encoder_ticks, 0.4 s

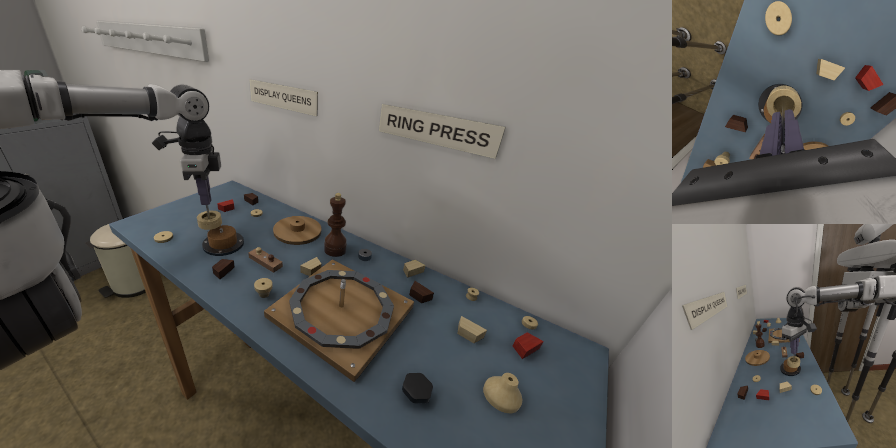R joints -80 109 93 104 72 83 -147, 680 224 128, 0 1 -100, 83 56 1, 5. Torso joints 646. Base. Camera 189 -365 498, 77 36 -52, 45 -89 5
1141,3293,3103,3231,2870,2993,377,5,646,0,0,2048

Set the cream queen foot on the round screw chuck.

1182,3320,3106,3247,2843,2979,183,0,647,0,0,2048
